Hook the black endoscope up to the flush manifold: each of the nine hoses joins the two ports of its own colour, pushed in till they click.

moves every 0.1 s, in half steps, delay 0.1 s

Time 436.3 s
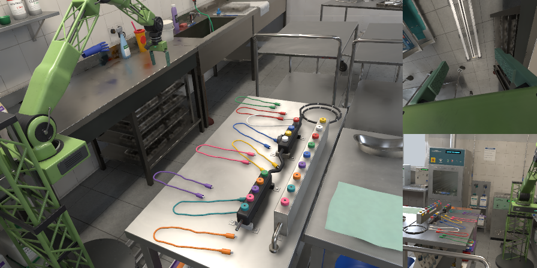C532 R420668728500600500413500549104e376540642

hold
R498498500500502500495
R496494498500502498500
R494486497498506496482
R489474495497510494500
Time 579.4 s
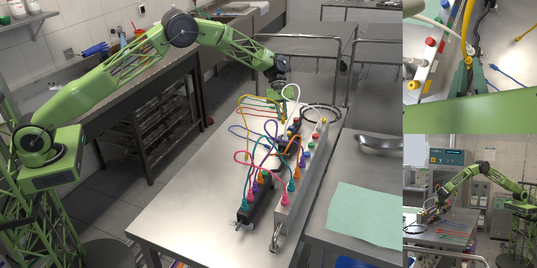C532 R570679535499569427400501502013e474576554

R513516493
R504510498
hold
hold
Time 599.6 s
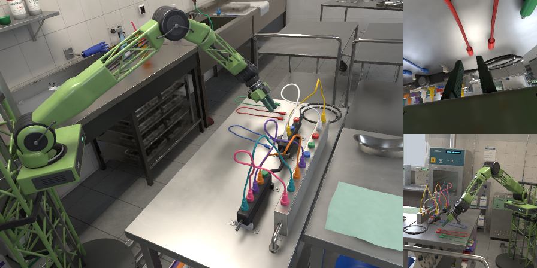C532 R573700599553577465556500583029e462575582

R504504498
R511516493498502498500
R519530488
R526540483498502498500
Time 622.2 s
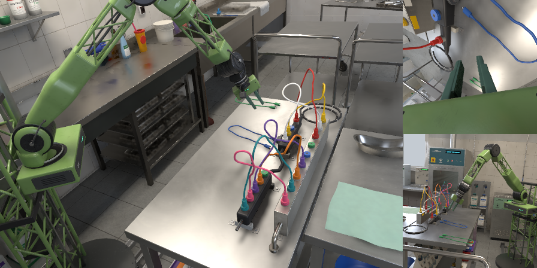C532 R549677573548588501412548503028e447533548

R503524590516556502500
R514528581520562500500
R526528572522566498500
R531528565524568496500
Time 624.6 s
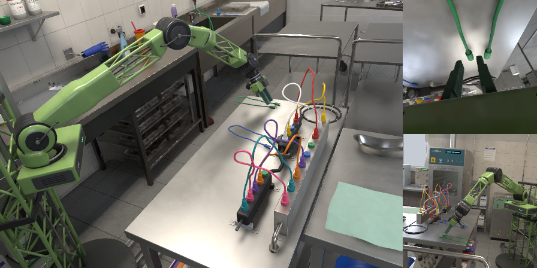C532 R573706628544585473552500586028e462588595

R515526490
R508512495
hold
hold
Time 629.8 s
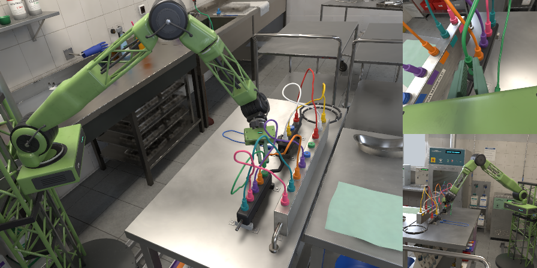C532 R538682471500551414400500500013e469557521

R500500500
hold
hold
hold
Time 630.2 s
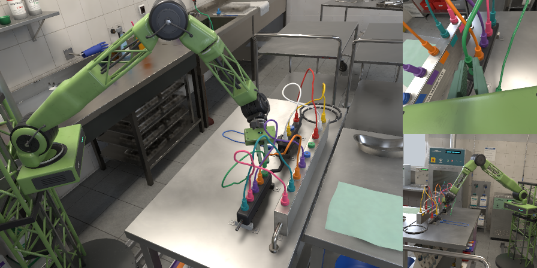C532 R538682471500551414400500500013e470557521

hold
hold
hold
R500512500
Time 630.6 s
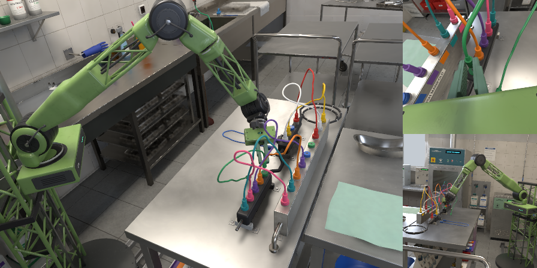C532 R538682471500551414400500500013e470557521

R502522502502498500500
R502526502
R500522500
R500522500
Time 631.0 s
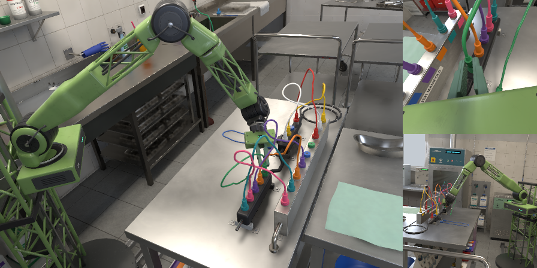C532 R538686471501552414400500499013e471559521

R500526500
R502532500
R502538500
R500532500504500502500
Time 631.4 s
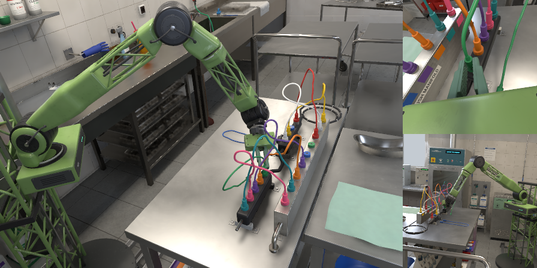C532 R538689471501550413400501500014e473562521

hold
hold
hold
R500516500
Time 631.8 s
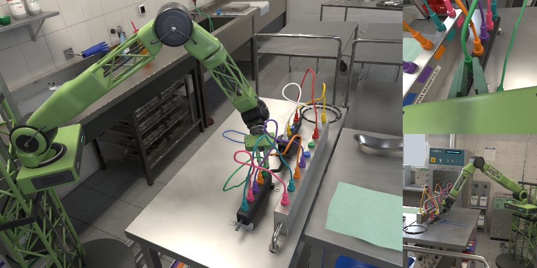C532 R538689471500548412400500500013e473563522

R500504498
R500500498
hold
hold
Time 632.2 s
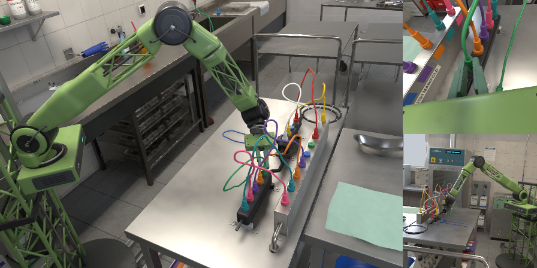C532 R538689471500551414400500500013e472561521

R500500500500500500515
hold
hold
hold
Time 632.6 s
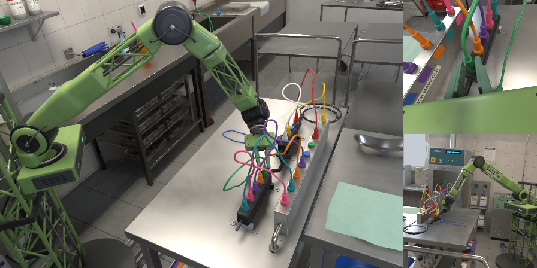C532 R538689471500551414400500500028e472561521

hold
hold
R500498504
R499494510
R496488523502500500500
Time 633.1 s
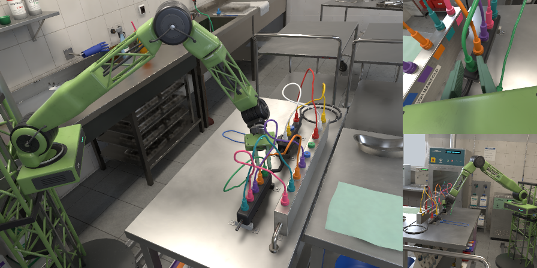C532 R538688471500551414400500500029e472561521

R492482537506502499500
R477480551516504500500
R460486558530508499500
R442496558544514497500
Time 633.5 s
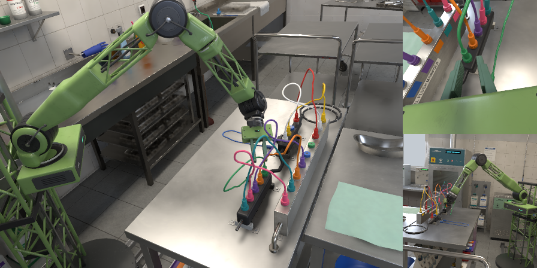C532 R536685479499556417400500501029e469556525

R431508553554522496500
R438522541557528492500
R463536526557536488500
R493544509551538489500
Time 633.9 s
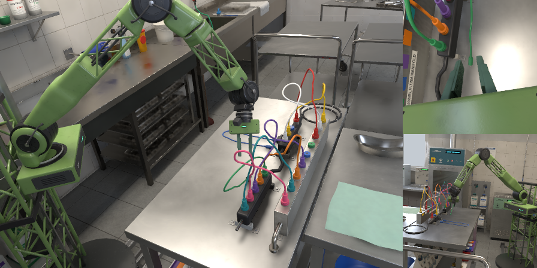C532 R522688491491585447402502519029e459542521

R517548494541538490500
R525542489529532491500
R521530490519522494500
R512516495512512497500
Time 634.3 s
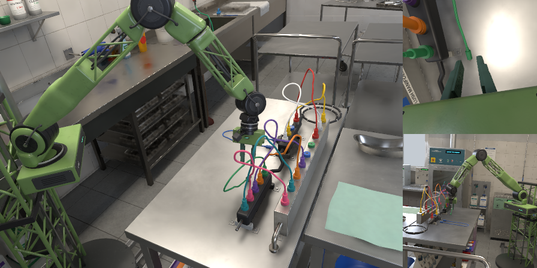C532 R525697490488596474410501543029e461544509

hold
hold
hold
hold
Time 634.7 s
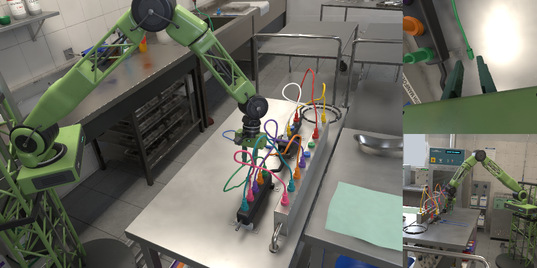C532 R526698490488597478411500546029e462545506

R498518496510500497500
R495536494517498492500
R495550488517498492500
R495556492513500493500
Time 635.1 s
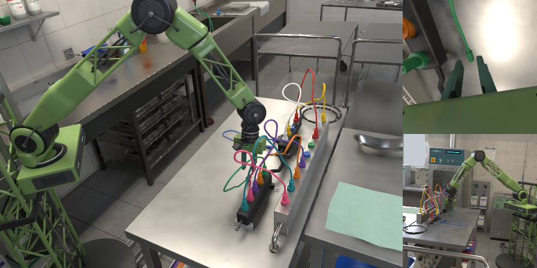C532 R525703488492599485411499546029e463546503

R497550494
R498536496502500498500
R500516498
hold
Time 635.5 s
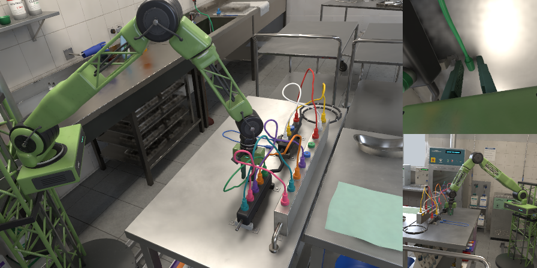C532 R524712488495599490411500546029e466551499

hold
R498500500500500500472
hold
R500500500
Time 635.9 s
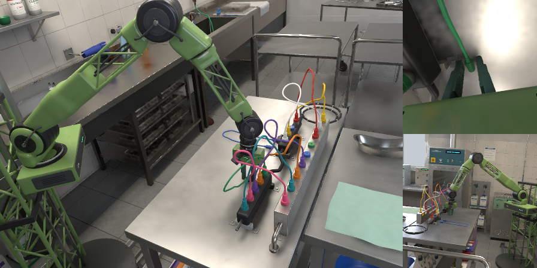C532 R524712487495599490411500546021e466552499

hold
hold
hold
hold
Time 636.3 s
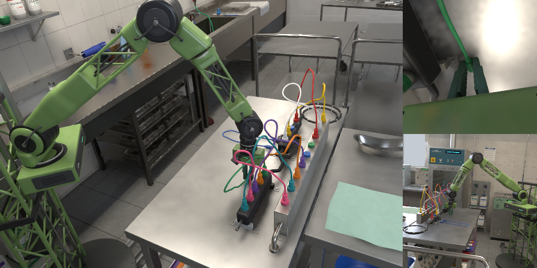C532 R524712487495599490411500546014e466552499

hold
R500492500
R502480500
R504462502496494498500
R508446503492488497500
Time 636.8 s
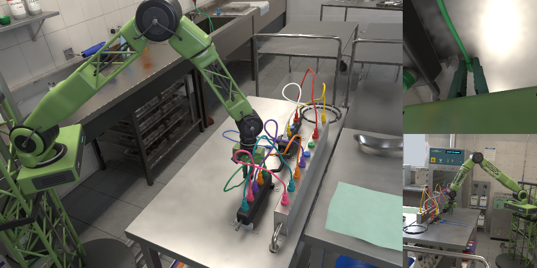C532 R524710487495599490411500546014e465550499

R517434508483476494500
R526430513479464490500
R532430519474454487500
R534432519472450483500
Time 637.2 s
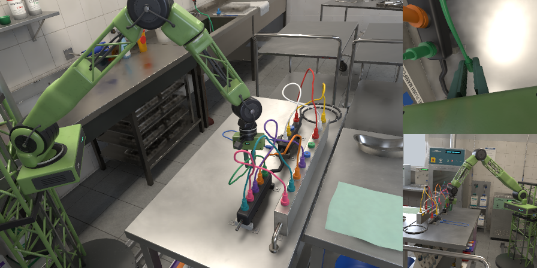C532 R528697489502598479405508529014e459542505

R537434522474448483500
R537434524476448484500
R539434522478450484500
R539434522480450484500
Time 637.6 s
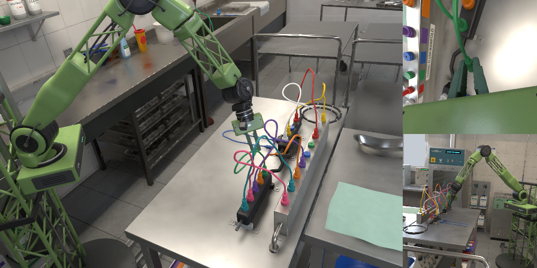C532 R536683494524591466403522488014e452532514

R546440519476452486500
R558450516470456487500
R573468510463460488500
R587482505456466486500
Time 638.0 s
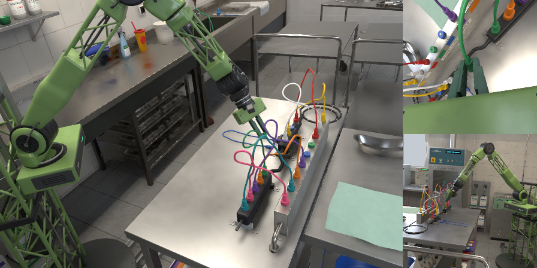C532 R546670498546581463416525451014e447527518

R599492500452470483500
R606498497449472477500
R610500497449472473500
R608506499455474471500
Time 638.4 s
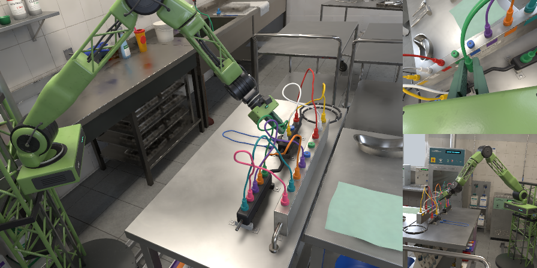C532 R566667498564560451433512427014e456538523

R600512498461476470500
R576518494471482475500
R552522493484488484500
R527518493493494493500
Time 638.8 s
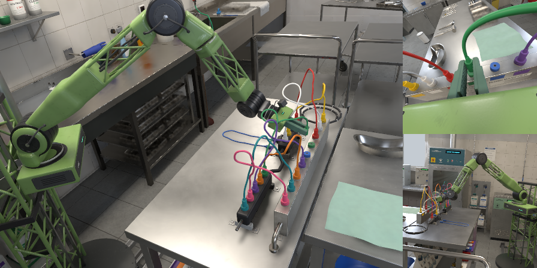C532 R587670497581532451448501415014e468555523

R512516495
hold
R500502498
hold
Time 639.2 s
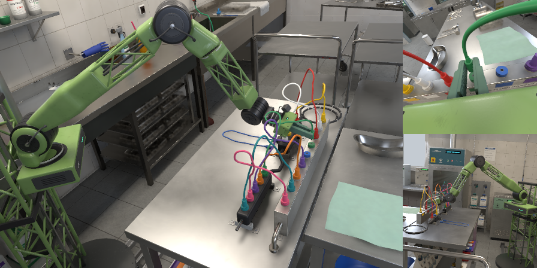C532 R591673497583527452450500413014e472561522

hold
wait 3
R502512500
R502524502500500502500
R502530502
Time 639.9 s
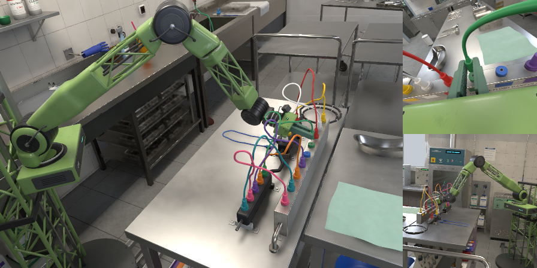C532 R591673496583528452450500413014e472561522

R500526500
R500524500
R498530500
R500540500
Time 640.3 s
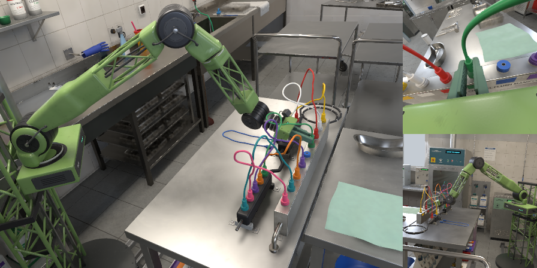C532 R591678497583527452450500413014e474565522

R500548500
R500542500503500506500
hold
hold
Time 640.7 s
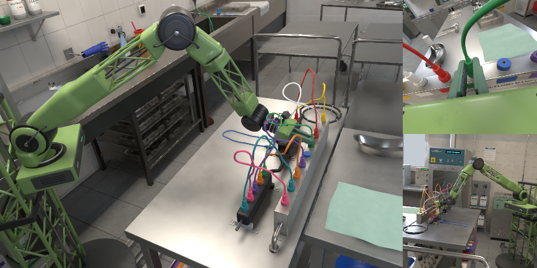C532 R591679497584526452450501413014e475567523

R500522498
R500504498
R500500498
hold
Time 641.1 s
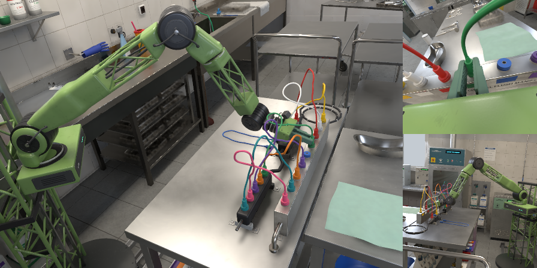C532 R591679497583528452450500413014e474566522

hold
hold
R498500498500500500514
hold
hold
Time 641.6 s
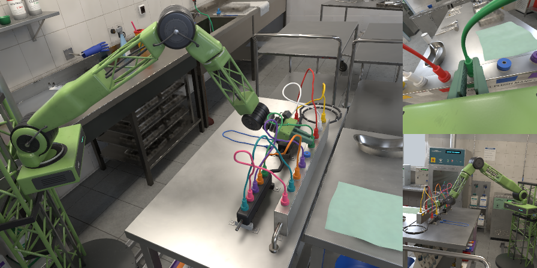C532 R591679497583528453451500413015e474565522

hold
R500500502
R492496505
R481492510
